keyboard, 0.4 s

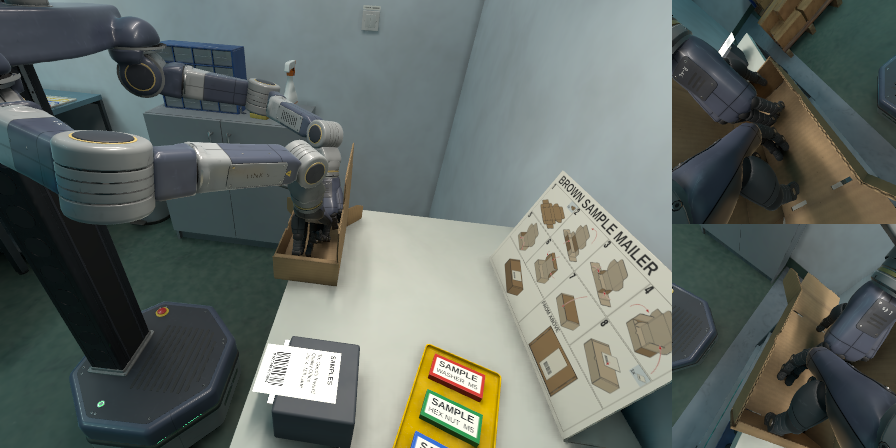R -50 479 580, -8 93 -36, 22 37 90, 46, tips 16 12 126, 24 73 126, 6 73 125, -10 40 66, -21 39 59. L 2 493 702, 16 97 20, 6 -21 98, 43, tips 15 -21 125, 25 -84 125, 6 -75 126, -10 -40 66, -22 -39 60. Base. Camera 1319, 3 56 83, 100 -6 0

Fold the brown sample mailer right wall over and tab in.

R> f1 z14 thumb 0 12 1 L> r3 z4 index -1 9 2 middle 0 2 0
